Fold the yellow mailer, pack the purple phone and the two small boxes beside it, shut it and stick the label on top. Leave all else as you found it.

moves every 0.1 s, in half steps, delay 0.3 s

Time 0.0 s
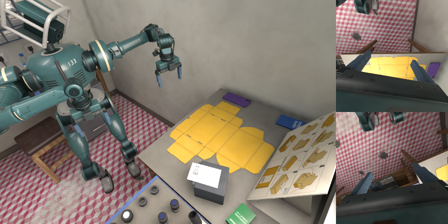C540 R403637394501600500586500550110e333593369 L487630463500600500586500551110e467588534

hold
R500496500 L500496500
R500484500e500484500 L500484500e500484500
R500466500e500466500 L500468500e500468500
R500454500e500456500 L500454500e500456500
R500450500e500454500 L500448500e500454498
R500452500e500456500 L500452500e500456498
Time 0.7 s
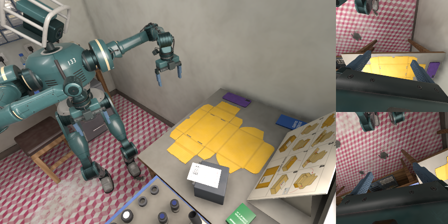C540 R403633394501600500586500550110e333590369 L487627463500600500586500551110e466584534

R500458500e500458500 L500458500e500458500
R500460500e500460500 L500460500e500458500
R500460500e500458500 L500460500e500458500
R500458500e500458500 L500458500e500458500
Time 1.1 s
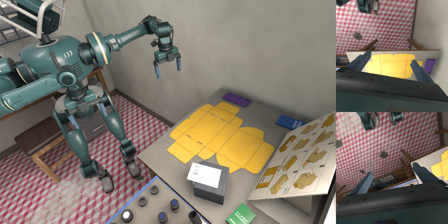C540 R403623394501600500586500550110e333580369 L487616463500600500586500551110e466574534

R500462500e500460500 L500462500e500460500
R500474500e500466500 L500474500e500466500
R500488500e500482500 L500488498e500480502
R500498500 Le500494502
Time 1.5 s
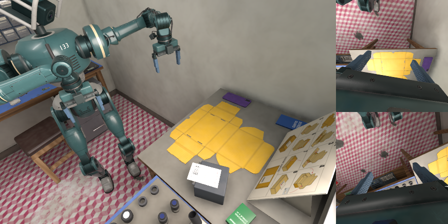C540 R403614394501600500586500550110e333571369 L487607463500600500586500551110e466565534

L500500500
hold
hold
L500500500
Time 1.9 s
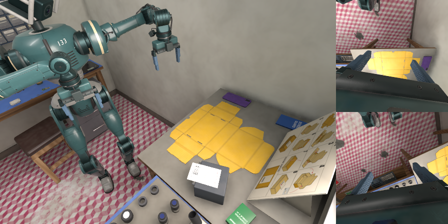C540 R403613394500600500586500550110e333569369 L487606463500600500586500551110e466563534

L504508499500502498500
L509522498501506496500
L513540495502510492500e505520497
L518556492502514488500e507532495
L521568488501520484500e508536493
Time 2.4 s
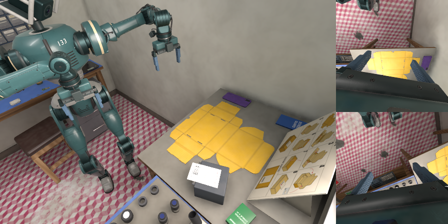C540 R403612394501600500586500550110e333568369 L488608462502600501587498549110e467563534

L520580484502526482500
L517590479502532480500
L512598474503538478500
L501602467501544476500
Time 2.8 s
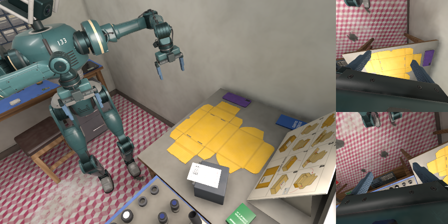C540 R403612394501600500586500550110e333568369 L492622460513599501592488536110e468571532

L488600461501550476500e501554488
L474598450499558475500
L459590440495564476500
L440582436493566476500e491558484
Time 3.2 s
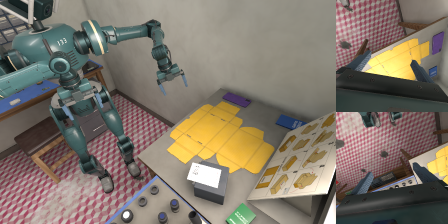C540 R403612394501600500586500550110e333568369 L492645453529596496596471505110e469584530

L423570431490568478500e490556481
L407558425488570479500e488558481
L398546429486568479500e484556480
L389532434484564480500e483550484
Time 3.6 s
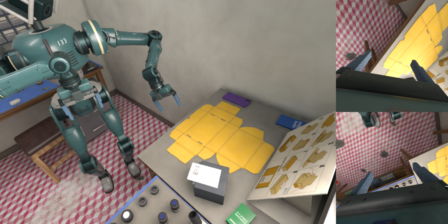C540 R403612394501600500586500550110e333568369 L480663439539589475580454462110e467598526

L388520441483558484500e483544484
L388510450483554486500e483540486
L398502458484546488500e484534488
L413498467484538490500e486528489
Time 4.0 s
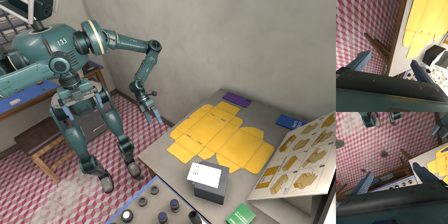C540 R403612394501600500586500550110e333568369 L457670424532579448547439436110e463609522

L431496477488530491500
L450494485491522494500
L471494492495512497500
L488498498
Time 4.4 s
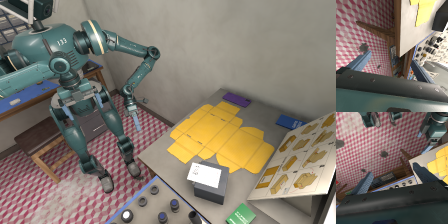C540 R403612394500600500586500550110e333568369 L438671416521570432521429433110e460616519

hold
hold
B502501503
B507505513
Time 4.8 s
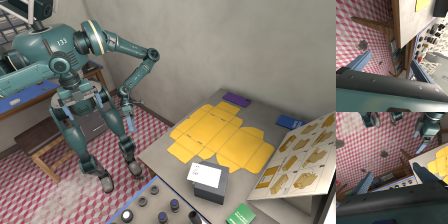C540 R403612394501600500586500550110e333568369 L434670415518568429516427434110e459617519

B515512528
B522518542
B528524553
B532528562
B536531569
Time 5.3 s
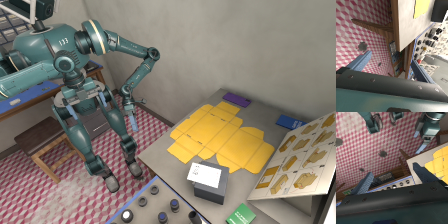C540 R413612395501600500583499555110e348568365 L442670419522568430520427435110e463617525

B537532572
B537532572
B536531570
B533528564
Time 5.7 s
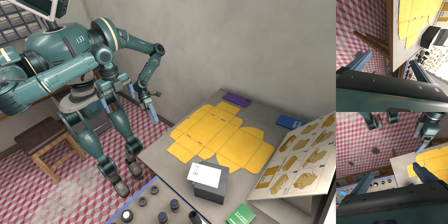C540 R446612405501600500571500570110e390568363 L470670433535568436532427440110e470617543

B528524556
L498500500 B523519545
B516513531
B509507517
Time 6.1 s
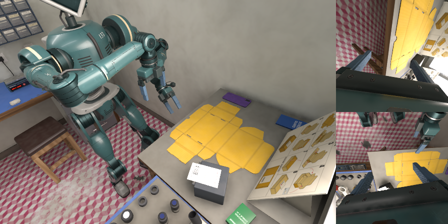C540 R479613422500600500555500583110e430568369 L496670455547568444544427448110e474617561

L498498500500500500500
L498498500
hold
hold
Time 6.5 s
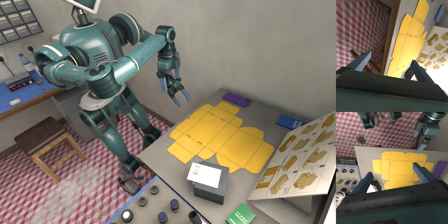C540 R490612430500600500548500588110e442568373 L505670465552568448548427452110e474617567

hold
hold
R499502504504502501500
R498504512507504504500
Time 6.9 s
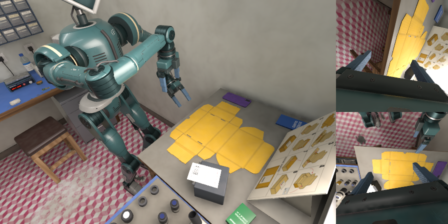C540 R490612430501600500548500588110e442568372 L505670464551568448548427451110e474617567

R495506522513506505500e498502498
R493508531521510507500e498498498
R492508539527514510500e497506495
R492508547532518513500e497510495
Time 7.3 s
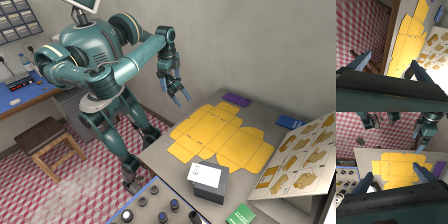C540 R489613432499600504550497587110e442569372 L505670464552568448548427451110e474617567

R494504558539522517500e497510495
R495498564545528520500e495518493
R500488567548534523500e497518493
R508480567551540527500e495516493 Le498498500
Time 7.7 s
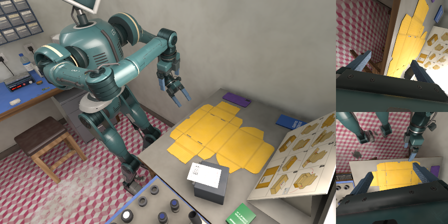C540 R488615441493596526560484578110e441571371 L505670464552568448548427451110e474617567

R517470567555546532500e495518493
R530460562558552537500e492522490
R547452549559558541500e492520490
R566448534560562545500e490522490
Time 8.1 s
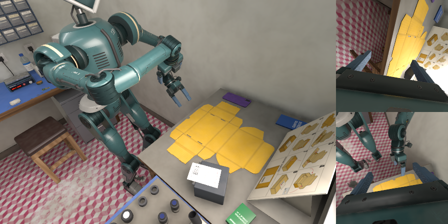C540 R488612456488578562583473550110e440574370 L505670464552568448548427451110e474617567

R585448514561568552500e493522492
R600456491559572558500e488526489
R614470465561576562500e488526489
R622490438560578564500e486526489
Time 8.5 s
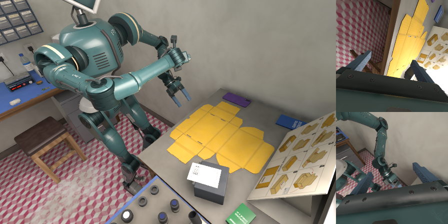C540 R500601466503541591600493499110e439579368 L505670464552568448548427451110e474617567

R623516412559580568500e490526492
R615544389556582571500e484526488
R601576370556584575500e488528491
R581602358553584577500
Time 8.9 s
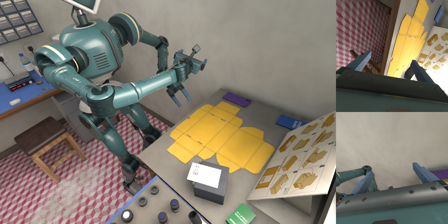C540 R525596456545511588575549456110e437584366 L505670464552568448548427451110e474617567

R554626352551584578500
R523644354549582576500e487528493
R490656363545580575500e485526493
R461662375541578576500e487522495
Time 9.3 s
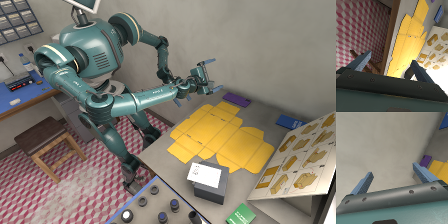C540 R545614428583519552503592461110e434589364 L505670464552568448548427451110e474617567

R455624405537568565500e494518501
R465576435534556552500e501514506
R474540466534544544500e508508510
R472532486534538542500e510506512
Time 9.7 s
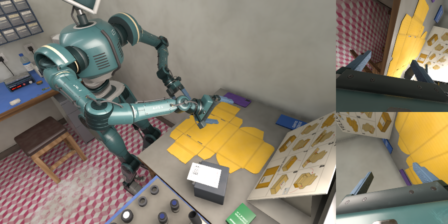C540 R542647399581557514442581509110e431594363 L505670464552568448548427451110e474617567

R468528497533532540500e508508512
R468522507531524535500
R466516515532520533500
R469512520528516531500
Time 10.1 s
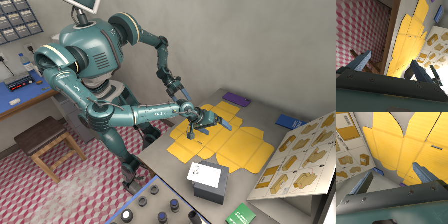C540 R536657392561579508428550549110e433596366 L505670464551568448548427451110e474617567

R473506523525512526500
R477502522522510521500
R480500518519508516500
R485500515516504514500
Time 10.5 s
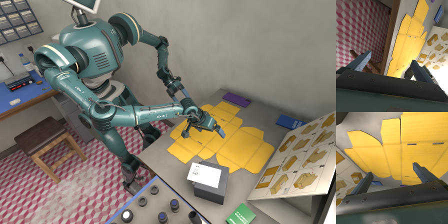C540 R529660396542589519428519567110e434597367 L505670464552568448548427451110e474617567

R490500510510502508500
R497500505505502505500
R498500502
hold
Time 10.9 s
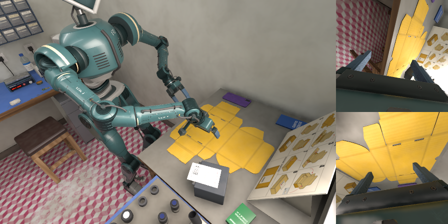C540 R525660399532590530430502571110e434598368 L505670464552568448548427451110e474617567

hold
R500514500500500500487 L498500500500500500488
R500530502500498500475 L498500502500500500476
R497538503
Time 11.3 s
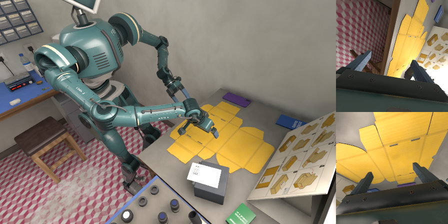C540 R524660400531590531431500572110e434598368 L505670464552568448548427451110e474617567

R497536503500500498472 L498500502500500500474
R498536502e501512506
R498538502498500500479 L498502500500500500480
R498538502 L498502500
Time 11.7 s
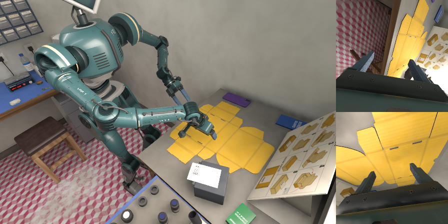C540 R524666400531590531430500571086e434602370 L505670465552568448548427451086e474617567

R497540503500500500500 L496500501500498500484
R500540502 L496500501
R500534500
R500520500
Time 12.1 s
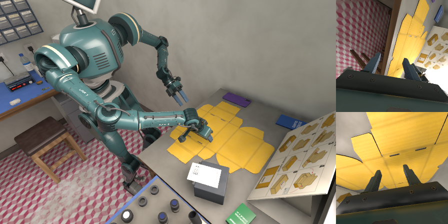C540 R523675401531590530430500572061e434605373 L504670465552568448548427452057e473617567

R500508500
hold
hold
R485508511495500505500
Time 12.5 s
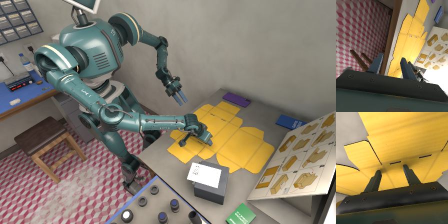C540 R523680401532590531430500572061e435607375 L503670465552568449548427452048e473617567

R475510523492500509500 L500500500
R467510532490498510500
R466510534489498512500
R467510532489500512500
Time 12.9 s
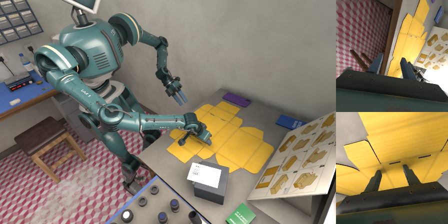C540 R521680403529591528430500572060e434607374 L504670465552568449548427452048e473617567

R467510532490500510500e506490499
R466510534490500510500
R467510532489498512500
R467510532489498512500
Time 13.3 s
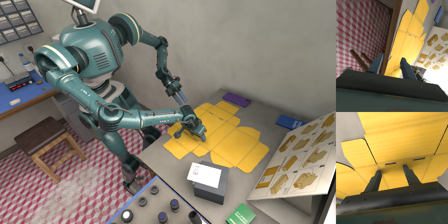C540 R515680409522595522430500571060e435605373 L503670465552568449548427452048e473617567

R466510534490500510500
R464510533490500510500
R467510530490500510500
R477510520494500507500
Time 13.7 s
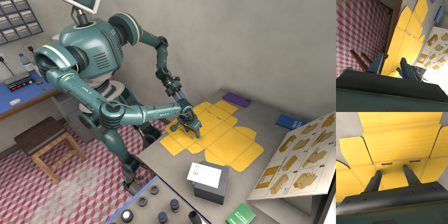C540 R509680416515598515430500571060e437603375 L503670465552568449548427452048e473617567

hold
hold
hold
R488510510500506502500
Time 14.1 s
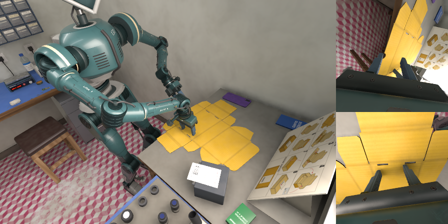C540 R505681419511599510430500571060e438603376 L503670465552568449548427452048e473617567

R480510516500512502500
R477510520500514502500
R477510520500514500500
R477510520500514500500
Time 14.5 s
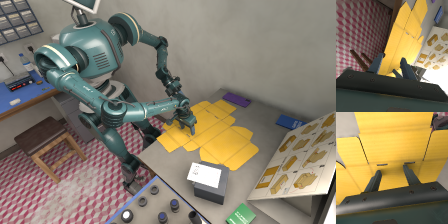C540 R503681421511599510433500574060e437603376 L503670465552568449548427452048e473617567

R477510520500514502500e500500500
R485510515
hold
hold
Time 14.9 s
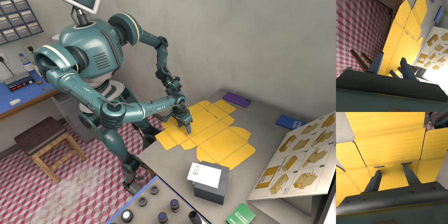C540 R499681425512599508441500581060e437603375 L503670465552568449548427452048e473617567

hold
R485508511500508500500
R476508517500514500500
R481510512500510500500
hold
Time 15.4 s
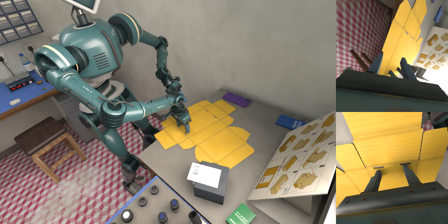C540 R499681425512599508442501582060e437603375 L503670465552568449548427452048e473617567

hold
hold
L514510511500516500500
L526522524500530500500
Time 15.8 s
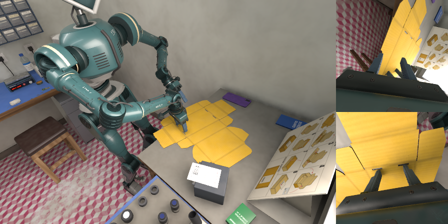C540 R496681427513599507447501585061e436604375 L503670465552568449548427452048e473617567

L532530533500534502500
L529536527498530502500
L527548506498518500500
L523556480500508500500
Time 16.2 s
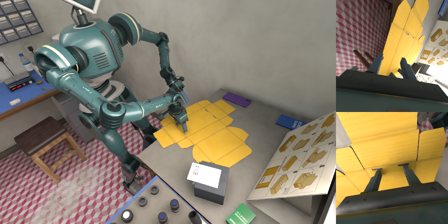C540 R496681427513599507447501585061e436604375 L508674469542569441540427444048e476609571

L525540460
L526518456502500500489
L516494471505498503500
L507476487509498506479
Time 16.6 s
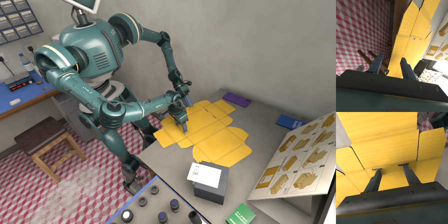C540 R496681427513599507447501585061e436604375 L513684466536568436534427441048e478612566

L503468497513500507500
R496510501502500502500 L503470495515500507490
L504476493514500509490
L504480491512500509485
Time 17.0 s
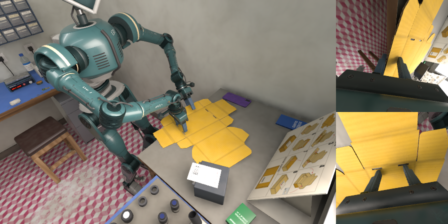C540 R496681427513599507447501585060e436604375 L516681462534573441537432437027e484611563

L504484491511500506500
L501490494509500506500
hold
L500498500502498502497
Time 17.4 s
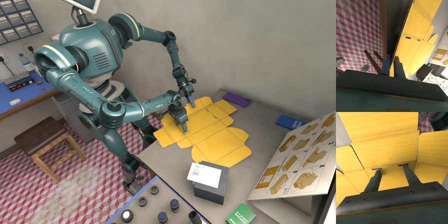C540 R496681427513599507447501585061e436604375 L516676461530580448540440431005e488608559

hold
hold
hold
hold
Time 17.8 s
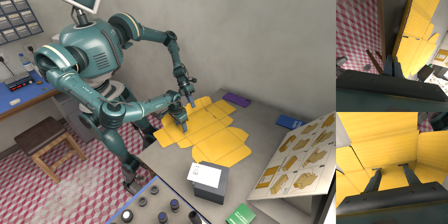C540 R496681428512599507447501585061e436604375 L516676460529582450541442429003e489608559

hold
L504500501507498506500
L507498497518498512500
L507496495527498516500
L505496495529496516500
L505498495529496516500
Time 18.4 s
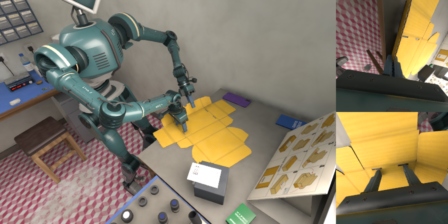C540 R496681428513599507447500585061e436604375 L516676460527584453542446427002e491607556

L505498495529496516500
L508500493527496516500
L508500493527496516500
R500490490500504502490 L508500493527496516500
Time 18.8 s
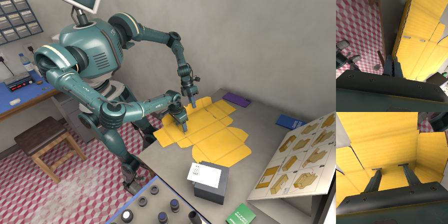C540 R496681428513599507447500585061e436604375 L517675459516595472547468418002e497607546

R510456480500508502500 L508502493529496516500
R509436475500500500484 L497502497524494513500
R488448477500482502500 L482500500511486506500
R474464478499470504490 L475500501503480503500
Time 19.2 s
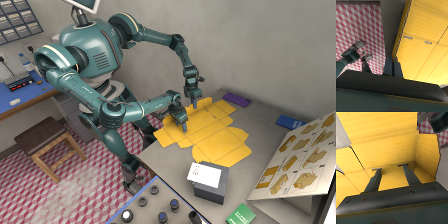C540 R496679426512599507449500586052e436602373 L518674458504600492551491414002e501607533

R470468479499466504500 L475500501502478500500
R468470479498466502489 L473498500502480500500
R465470482498466502500 L473498502502478500500
R452474496500472502487e483476474 L473498502502478500500
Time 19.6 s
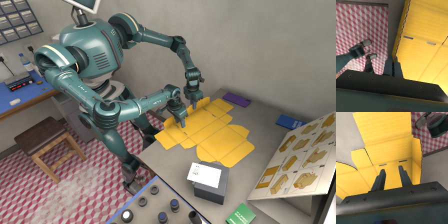C540 R494668421510599508437500578032e433596367 L515674457500600499560500420002e501608531

R437484515500482502500 L475498503500478500500
R424494531500492502488 L475498501500478502500
R420498540 L475498501502478502500
R436500531 L480504500502484502500
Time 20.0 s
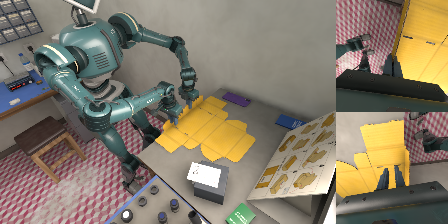C540 R484662419507599509421500561010e429592360 L509674458500600500572499431002e500610533

R470502516 L489514502
R495502505 L496516501
hold
hold
